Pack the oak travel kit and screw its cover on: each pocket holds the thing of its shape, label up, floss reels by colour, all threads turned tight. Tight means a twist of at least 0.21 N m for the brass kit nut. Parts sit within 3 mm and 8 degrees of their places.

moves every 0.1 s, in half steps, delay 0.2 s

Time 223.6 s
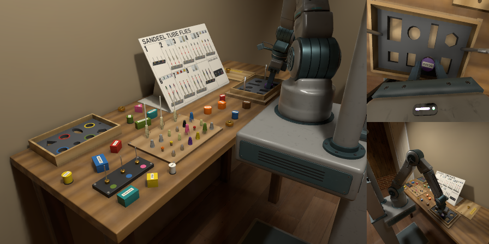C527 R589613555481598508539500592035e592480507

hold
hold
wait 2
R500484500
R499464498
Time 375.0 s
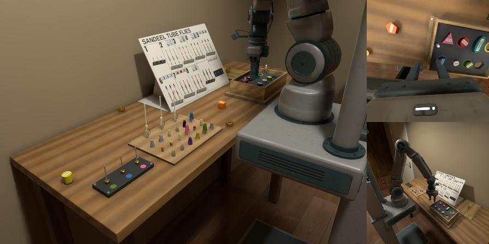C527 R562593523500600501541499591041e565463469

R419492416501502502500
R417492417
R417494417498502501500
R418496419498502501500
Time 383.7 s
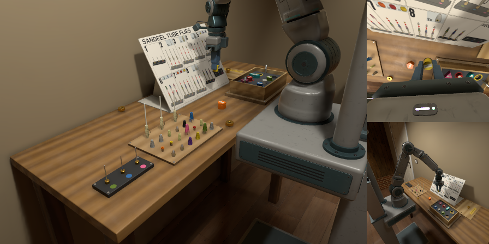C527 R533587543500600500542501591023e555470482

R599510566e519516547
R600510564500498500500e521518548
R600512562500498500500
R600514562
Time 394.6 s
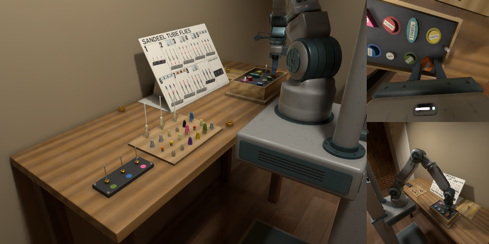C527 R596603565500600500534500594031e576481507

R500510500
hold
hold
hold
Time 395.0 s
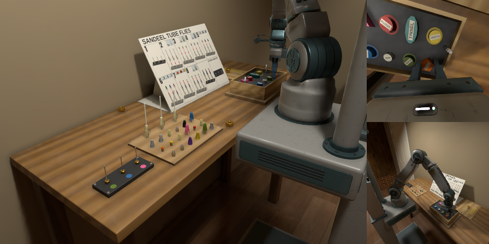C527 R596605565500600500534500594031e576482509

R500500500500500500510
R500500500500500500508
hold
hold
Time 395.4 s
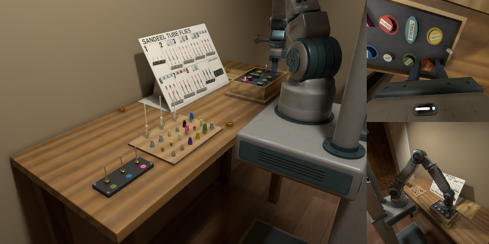C527 R596606565500600500534500594041e576482509

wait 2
R500484500
R499466502
R494444508500498500500
R486432516500494500503
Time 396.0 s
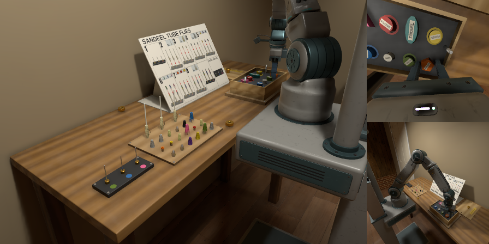C527 R596605565500600500534500594039e576482508

R469430539500490500500
R452438561500486500500e477504500
R440456576500482500500e472518520
R435470580500480500500e473528532
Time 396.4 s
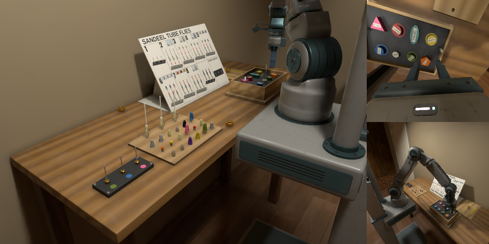C527 R593592569500600500531500595042e575478503

R433482582500478500500e478538541
R434490584500478500500e479548545
R434498584501480502500e481556551
R432506585501480502500
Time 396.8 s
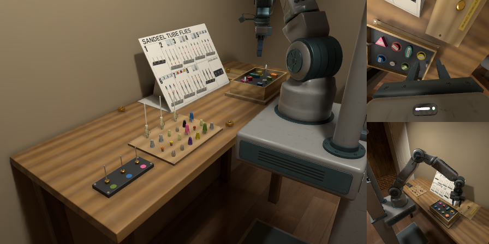C527 R579584586500600500515500599042e568486511

R434516584500480500500
R435528582502480499500
R440544576502480499500
R444556569501482502500
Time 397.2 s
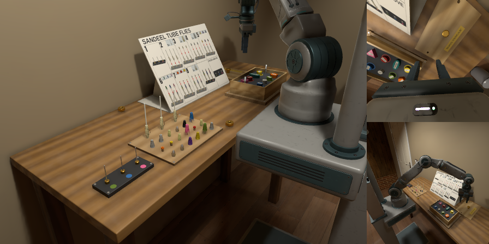C527 R565586603500600499501501600042e564500523

R456568553501486502500
R471572539502492501500
R485566521502496499500
R494554508
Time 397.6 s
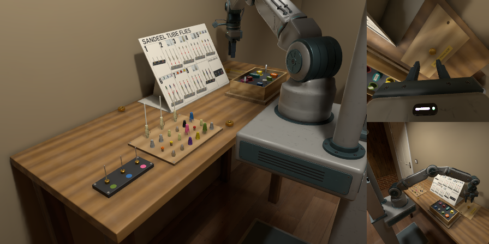C527 R555598616500600499490501599042e563519532

R499538502
R502522499
hold
R500502500
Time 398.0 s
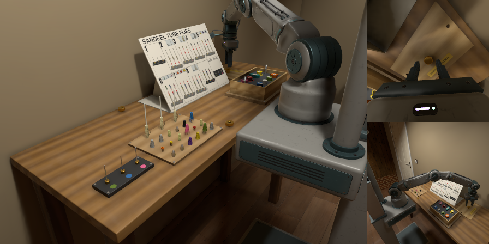C527 R553607618500600500489500599042e562524534

hold
hold
R501510502500498500500
R499522502
R499530502
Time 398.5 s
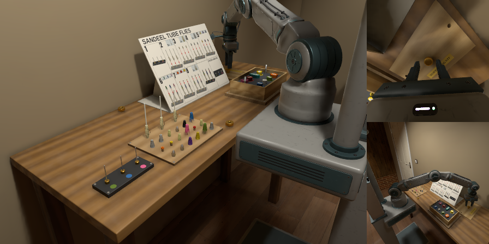C527 R553609618500600500489500599042e562525534

R498528501
R500520500
R500512500
R500506500
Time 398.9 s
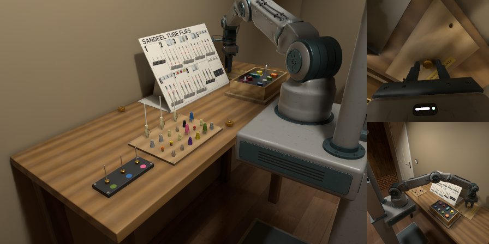C527 R553614618500600500488500599042e562528535

hold
R500500500500500500460
R500500500500500500460
R500500500500500500460
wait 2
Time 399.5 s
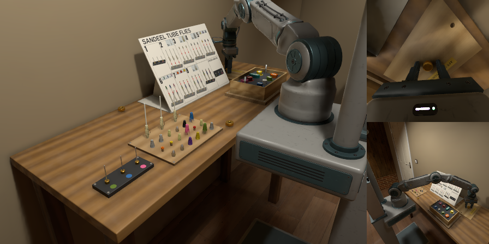C527 R553615618500600500488500599042e562529535

R500500500500500500472
hold
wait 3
R500486500
R500472500
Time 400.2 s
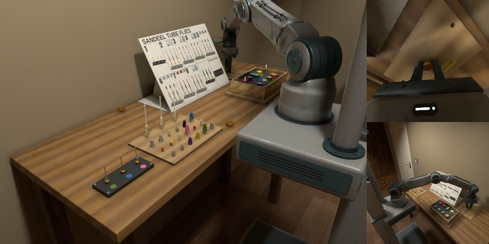C527 R553615618500600500488500599025e562529535

R500446500
R503426495500502500500
R515408486500512500500
R530404471500524500500
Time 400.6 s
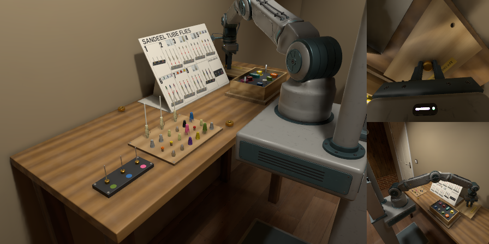C527 R553608618500600500488500599025e562526535

R546410454500540500500e502402454
R557424437500552500500e500398446
R562444423500562500500
R561458413500566500500
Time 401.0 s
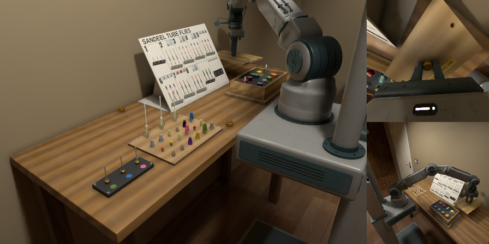C527 R562589610500600500514500599025e563505525

R555474406498572501500
R549484400498574501500
R540494396498574501500
R533498392500574500500
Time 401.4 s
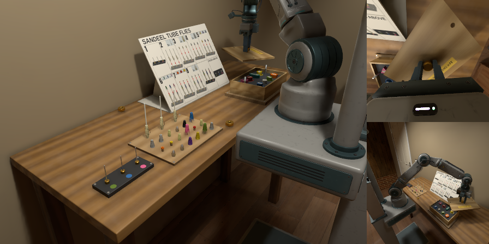C527 R572583594500600500554500584025e564491515

R522502388500574500500
R513506389498572501500e482456432
R505512397498562501500
R501516413498552499500
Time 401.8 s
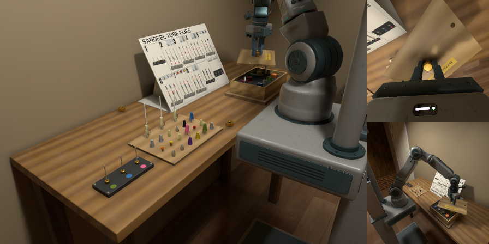C527 R579584569499600501592500540025e562477498

R498524440498536499500
R497528466498522501500
R498526486
R501516496
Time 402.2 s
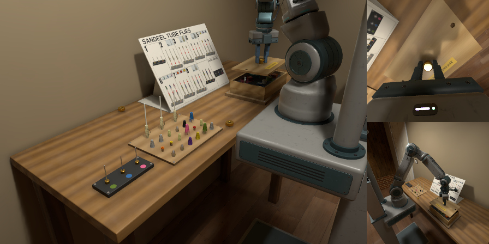C527 R579588556500600500599500514025e560473491

R499504498500500500500
R500500500
hold
hold
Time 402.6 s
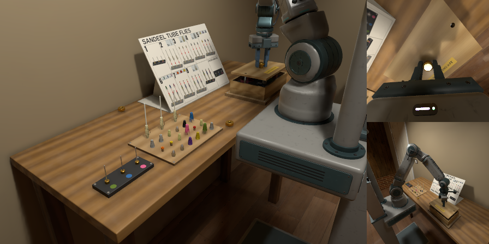C527 R578591555500600500599500512025e559474492

R499500502
R499502504500498500500
R499506504
R501506502
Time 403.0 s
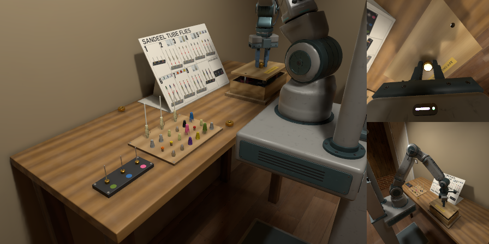C527 R578591556500600500599500512025e559474493

R500508500
R500508500
R500510500
R502510499
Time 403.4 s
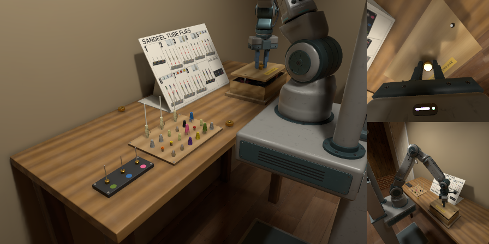C527 R578593556500600500599500512025e559475494

hold
hold
hold
R498506499
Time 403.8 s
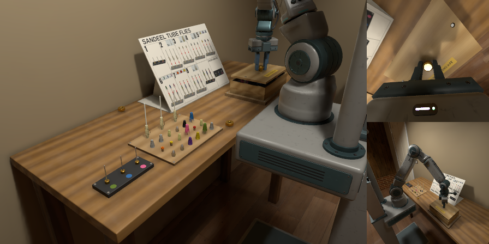C527 R579595556500600500599500512025e559476495

R498512501
R500516500
R500514500
R499510498
R500506500
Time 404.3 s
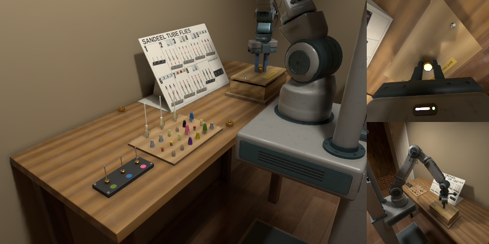C527 R578597556500600500599500512025e559477497

R500502500
hold
hold
R500500500499500498511
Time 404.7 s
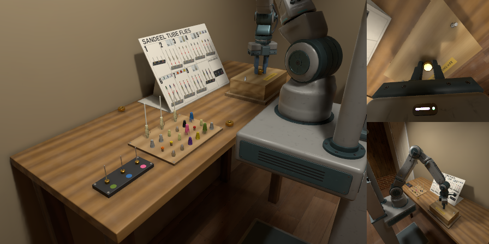C527 R578599556500600500599500512025e559478498

hold
hold
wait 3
R500484500
R499468498500498500500
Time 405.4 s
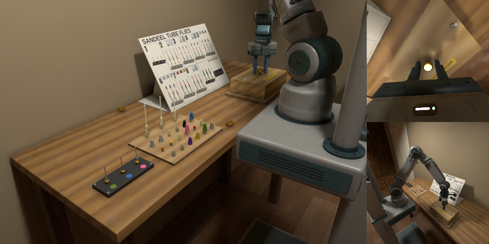C527 R578599556501600499599499512036e558478498

R495456489500488500500
R489460476496478501507
R484468455494468500500
R478478433491464498500
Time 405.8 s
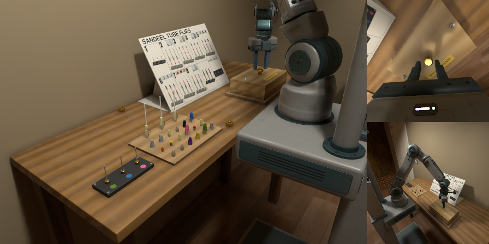C527 R577591554501600499598500520044e560474492

R471486415491462496500
R466492406491462496500
R461498401490462494500
R458502399490462494500
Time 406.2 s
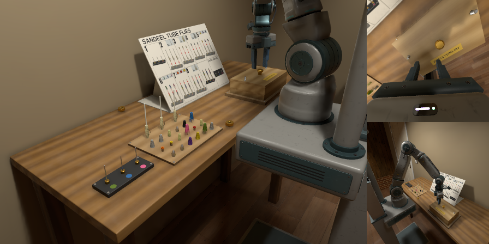C527 R573588540503600494591500542043e562469484

R454506400490462494500
R452508401490462494500
R449510402490462492500
R447512405492462492500
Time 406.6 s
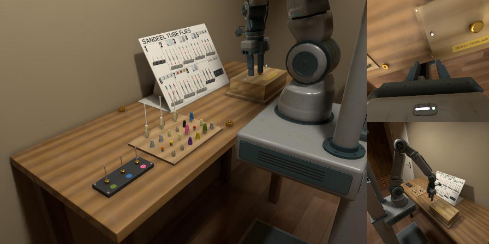C527 R564589517510599489574500567043e565463469

R446516409492462492500
R445518413492462492500
R445520420494462491500
R444520424496462493500
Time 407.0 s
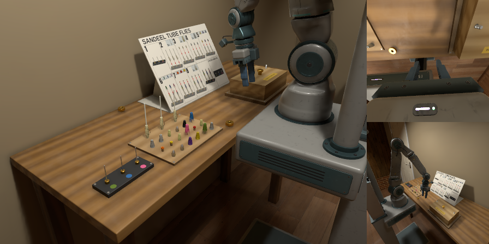C527 R555592501518598488556499583043e565462463

R448520429496462493500
R451520435496462493500
R453520442496462493500e452512478
R457522449496462493500
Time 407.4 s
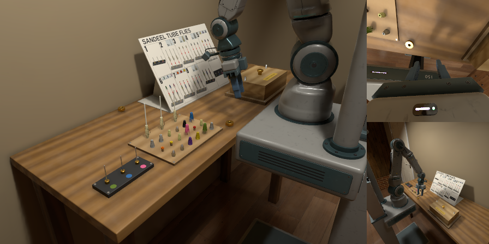C527 R544596486527596492532499595043e558463459

R466534459498466494500
R476546471499472496500
R488552485499482498500
R494550493
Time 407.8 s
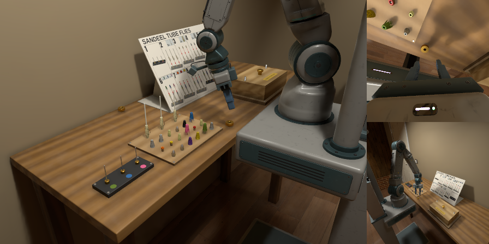C527 R536602476533594498507499600043e548466455

R500538500500498500500
R501524502
R500510500
hold
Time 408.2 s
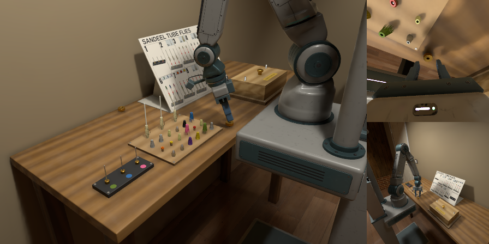C527 R535611475534594500501500600043e536472456

hold
R501510502
R501520502
R501524502
R501524502
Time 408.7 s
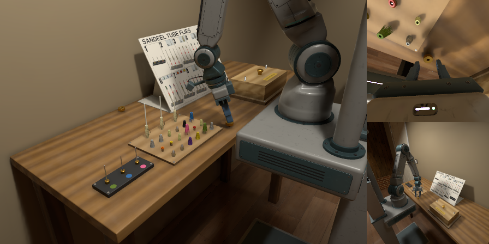C527 R535612475534594500501500600043e534473456

R501518502
R500512500
hold
R502502499
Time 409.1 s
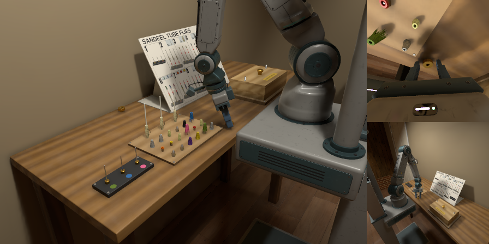C527 R535617475534594500501500600043e529477458

hold
R500500500500500500460
R500500500500500500460
R500500500500500500473
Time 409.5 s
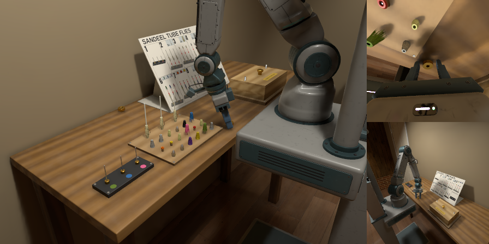C527 R535617475534594500501500600043e529477458

hold
hold
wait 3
R500482500
R500462500
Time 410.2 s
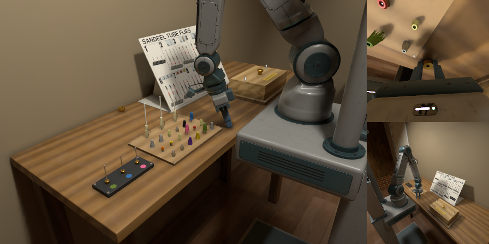C527 R535617475534594500501500600027e529477458

R503438503500498500500
R506422513500492500500
R513410532500480500500
R522408552499468498500
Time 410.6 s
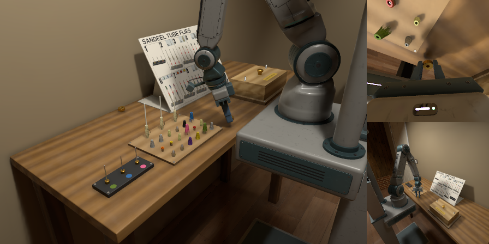C527 R535609475534594500500500600027e541469455

R533418574499456498500
R537434590499446498500
R540454601502438499500
R542470609502432499500
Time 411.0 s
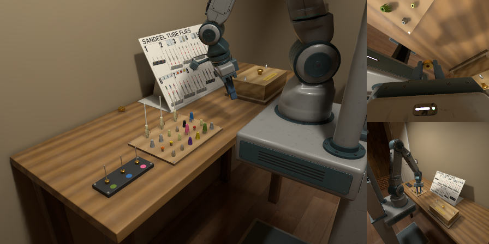C527 R540591487533594508476500597027e561462455

R543484613502430499500
R544494615502428499500
R543502613502428499500
R542506611502430499500
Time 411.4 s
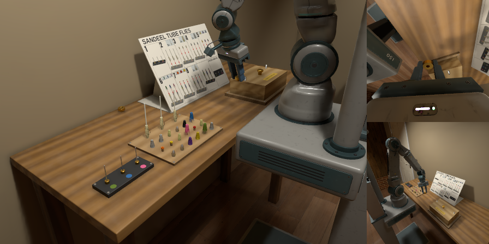C527 R548586509525594522435500576027e569460457

R540510603502436499500
R535514592502442499500
R527522569502456499500
R517528547502470499500
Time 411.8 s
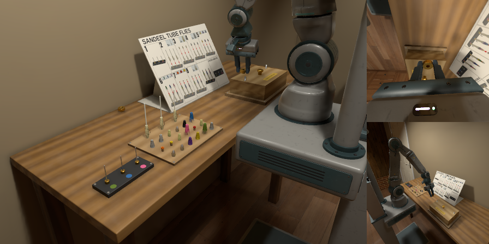C527 R555587528515594530410500543027e568461462

R509526525502484499500
R503520510
hold
hold
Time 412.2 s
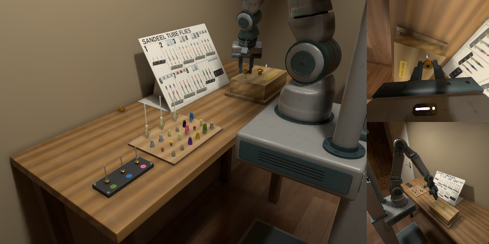C527 R559592538507594533402500521027e566463471

hold
R502502499
R504506499
R504510499
R502510499
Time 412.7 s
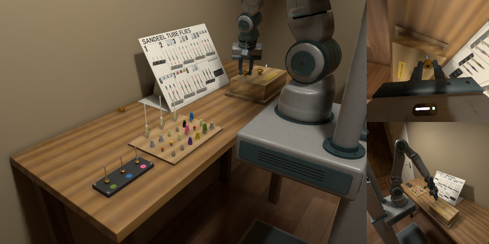C527 R559593538507594534402500520027e565464472

R500514500
R500518500
R500516500
R500510500
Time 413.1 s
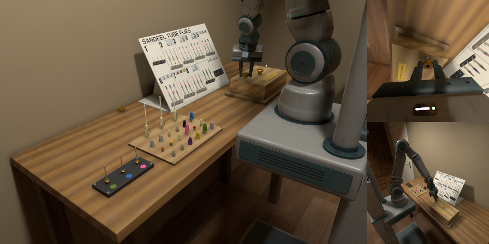C527 R560596538507594534402500521027e562465475

hold
hold
R500504500500542500500
R500504500500586500500e430520494
